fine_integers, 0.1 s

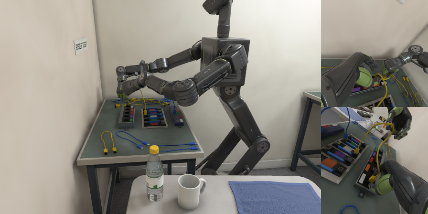R 571 -201 75, -12 9 -99, 1 100 9, 13, tips 15 28 124, 15 66 125, 7 45 65, -10 42 58, -22 41 52. L 544 -71 202, -4 -83 -55, -100 2 4, 27, tips 15 -26 124, 24 -68 125, 7 -68 125, -10 -40 66, -21 -39 60. Base. Camera 500 1186 553, -10 -93 -35, -99 11 -1
57073,-20137,7505,-138,-30179,-1363,1262,1527,2787,12388,1519,6598,12527,680,4501,6454,-963,4207,5753,-2165,4057,5248,54431,-7116,20174,16178,-16045,8257,2745,1496,-2563,12444,2408,-6816,12529,652,-6801,12500,-998,-4019,6619,-2135,-3896,5959,0,0,0

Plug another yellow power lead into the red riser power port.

57016,-20105,7505,-135,-30173,-1363,1627,1557,2520,12484,1533,6866,12558,629,4430,7100,-969,4120,6134,-2130,3933,5625,54404,-7106,20190,16177,-16049,8259,2773,1486,-2575,12444,2406,-6822,12527,654,-6882,12507,-1003,-4020,6635,-2095,-3898,5888,-13,-3,2
